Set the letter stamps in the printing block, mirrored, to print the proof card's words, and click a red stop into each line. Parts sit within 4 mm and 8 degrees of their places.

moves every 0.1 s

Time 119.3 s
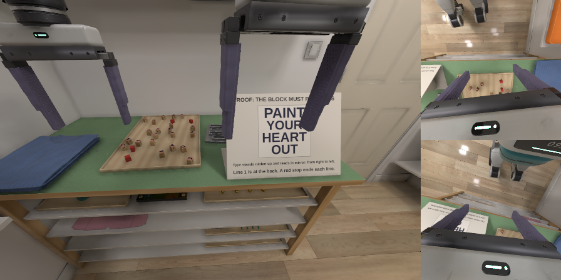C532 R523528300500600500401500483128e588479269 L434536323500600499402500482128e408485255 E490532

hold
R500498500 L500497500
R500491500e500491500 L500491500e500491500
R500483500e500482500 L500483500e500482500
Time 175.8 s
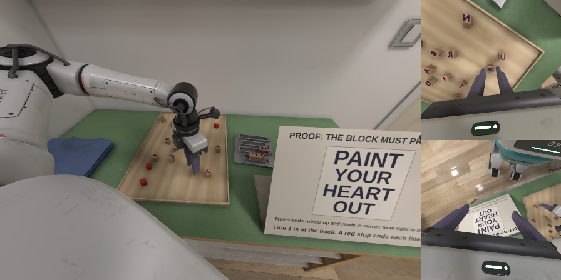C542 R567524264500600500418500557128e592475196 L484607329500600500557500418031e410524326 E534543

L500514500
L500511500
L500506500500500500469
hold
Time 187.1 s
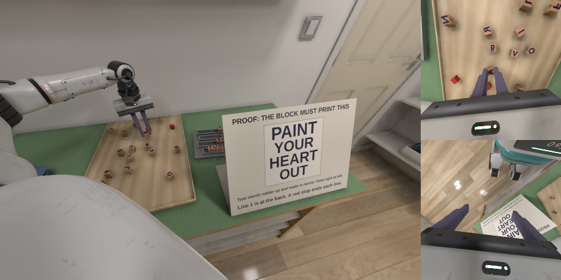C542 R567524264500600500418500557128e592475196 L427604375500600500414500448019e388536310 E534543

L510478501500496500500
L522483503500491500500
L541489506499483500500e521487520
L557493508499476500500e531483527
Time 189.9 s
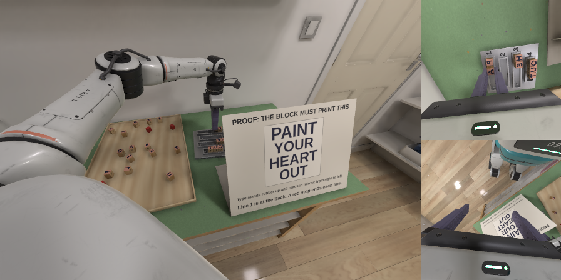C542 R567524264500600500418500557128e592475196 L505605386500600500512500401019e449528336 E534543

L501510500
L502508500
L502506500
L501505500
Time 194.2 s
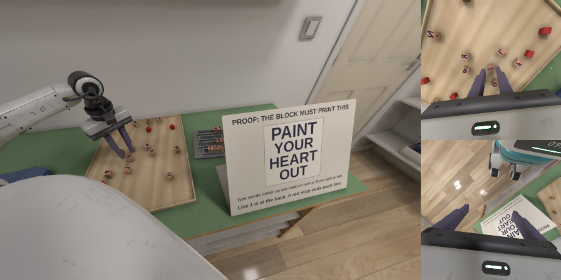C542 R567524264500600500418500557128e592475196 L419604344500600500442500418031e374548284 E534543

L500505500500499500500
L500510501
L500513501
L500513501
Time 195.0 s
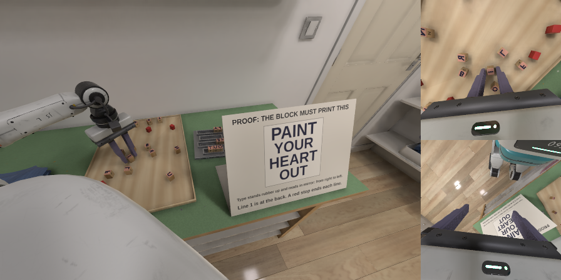C542 R567524264500600500418500557128e592475196 L419611344500600500443500418029e373548284 E534543

hold
hold
hold
L501498500
L500491500e501504501
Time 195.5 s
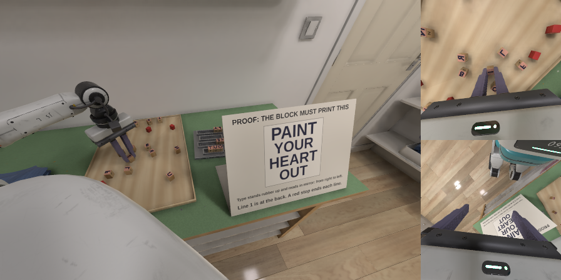C542 R567524264500600500418500557128e592475196 L419611344500600500443500418019e373548284 E534543

L500483500
L500477500
L502475500500499500500
L509478504500497500500
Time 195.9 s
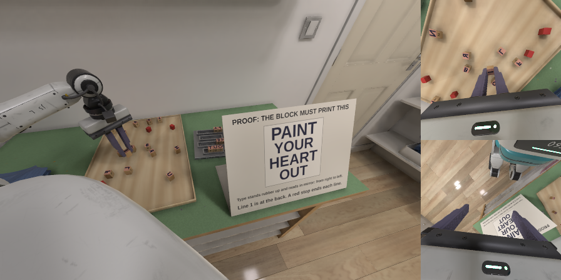C542 R567524264500600500418500557128e592475196 L419602344500600501444501417019e374548285 E534543

L519483510499495500500
L535489519499491500500
L550493527500487500500
L557497529500486500500
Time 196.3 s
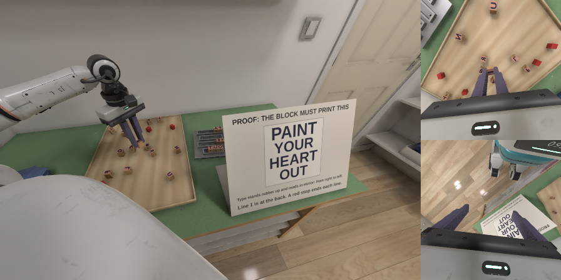C542 R567524264500600500418500557128e592475196 L430596350500600499452499412019e381540300 E534543

L558499529501486499500
L557500529501485499500e539475541
L557500530501485499500
L557499531501485499500
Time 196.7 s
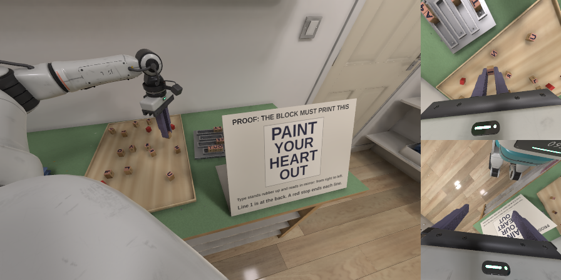C542 R567524264500600500418500557128e592475196 L458596364499600499476499403019e399529320 E534543

L558500530501486499500
L557500530501486499500
L555500529501486499500
L550500527501487499500
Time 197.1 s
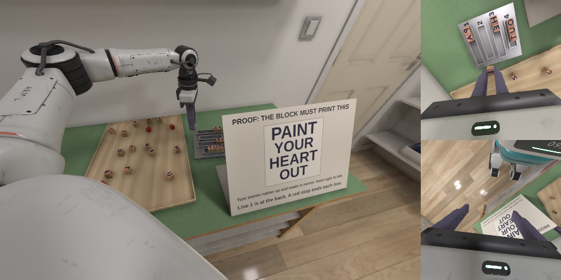C542 R567524264500600500418500557128e592475196 L483596376499600499497499400019e424524332 E534543

L543500524501489499500
L532502519502491499500
L522505513502494499500
L511508508501497500500
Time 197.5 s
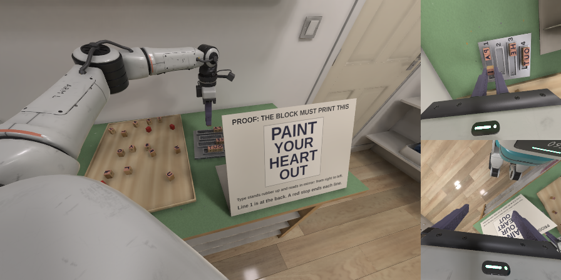C542 R567524264500600500418500557128e592475196 L498597384500600500511500401019e441525335 E534543

L505510503
L501508501
L500505501
hold
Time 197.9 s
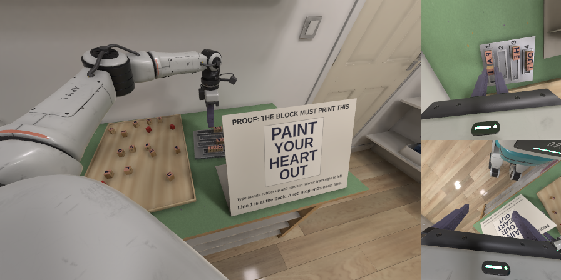C542 R567524264500600500418500557128e592475196 L500600385500600500512500401019e444527336 E534543

L500501500
hold
hold
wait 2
L499504500500499500500
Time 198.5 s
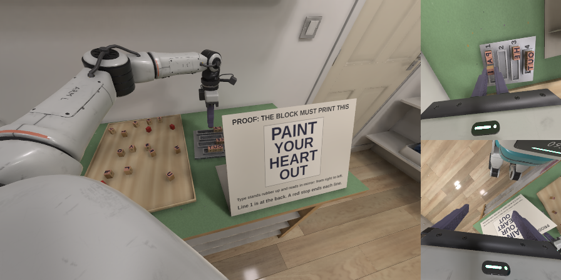C542 R567524264500600500418500557128e592475196 L500600385500600500512500401019e444527336 E534543

L499507500
L500511500e499501499
L500512500
L501511500
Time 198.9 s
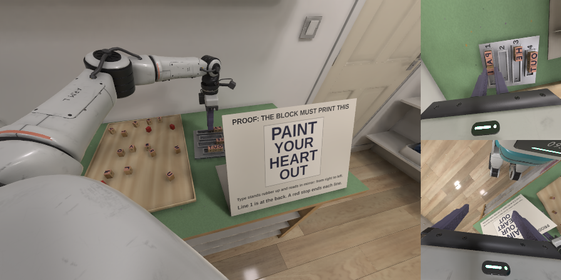C542 R567524264500600500418500557128e592475196 L500604385500600500513500401019e444528336 E534543

L501510500
L502508500
L502507500
L501505500
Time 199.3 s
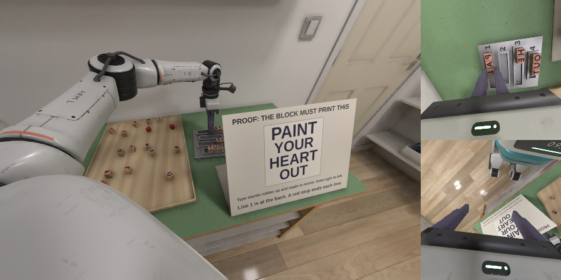C542 R567524264500600500418500557128e592475196 L500609385500600500512500401019e445529336 E534543

L500503500
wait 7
L500501500500500500512
hold
hold
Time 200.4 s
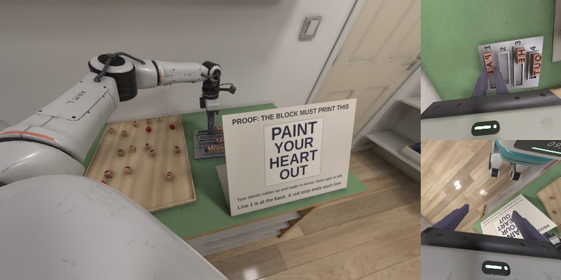C542 R567524264500600500418500557128e592475196 L500609385500600500512500401027e445530336 E534543

hold
hold
hold
L500497500
L500492500
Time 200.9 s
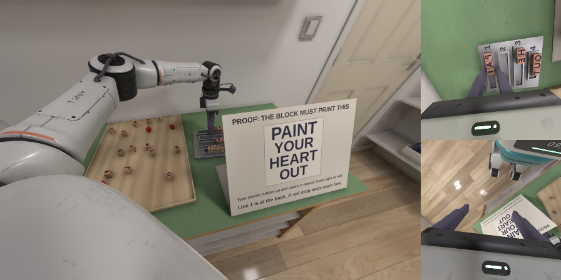C542 R567524264500600500418500557128e592475196 L500608385500600500512500401031e444530336 E534543

L500487501
L500484500
L496485497500503500500
L489487491500509500500
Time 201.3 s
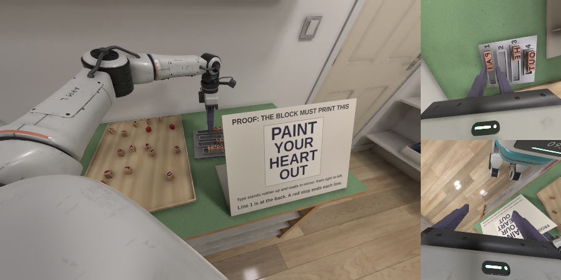C542 R567524264500600500418500557128e592475196 L499602384500600500509500400031e443527336 E534543

L477489482500520500500
L463492471500532500500
L454496464500539500500
L452499462499541500500
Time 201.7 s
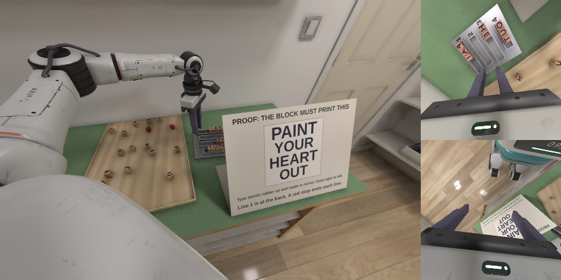C542 R567524264500600500418500557128e592475196 L485599374500600501468501405031e422526332 E534543

L455500464499539501500e447504477
L460500467499535501500
L468502473499528501500
L476504481499520501500
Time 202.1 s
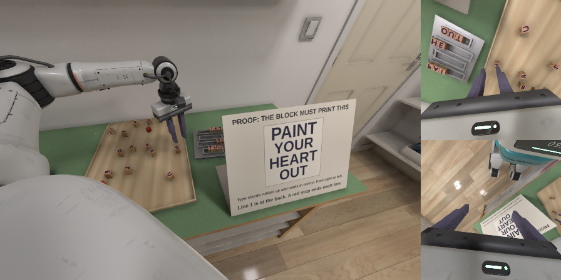C542 R567524264500600500418500557128e592475196 L467600359501600501423501436031e402529322 E534543

L485507489499513501500
L493510494499507501500
L497510497
L499507499
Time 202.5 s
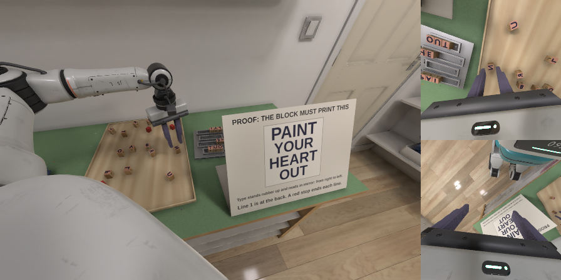C542 R567524264500600500418500557128e592475196 L464603356500600500418500443031e398531319 E534543

L500504500
hold
L500501501
hold
